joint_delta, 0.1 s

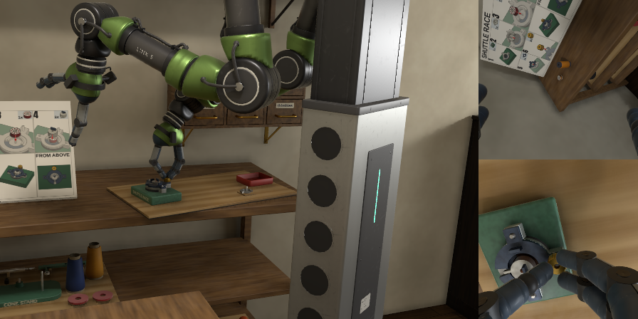R joints -6 7 71 38 -62 106, 519 -117 78, 0 -1 -100, -40 -92 1, 3, tips 0 -13 145, 12 7 146, -12 6 146. L joints 18 -17 130 3 -104 -17, 451 300 310, 77 0 -64, -64 0 -77, 126, tips 0 75 145, 12 -74 147, -12 -74 147. Torso joints 815. Base. Camera -605 1053 512, 58 -78 -23, -80 -60 5

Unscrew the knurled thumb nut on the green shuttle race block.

R511587380508269162497t500504498i500495498m500499499 L500501499500500500500i500500500m500500500 B500500500
